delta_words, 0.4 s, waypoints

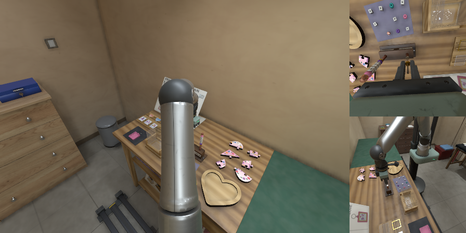R 83 611 670, 0 100 -1, -75 0 67, 13. Base. Camera 758, 0 60 80, 100 0 0

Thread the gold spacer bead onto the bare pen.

R right 1 down 37 tipaway 0 close 2
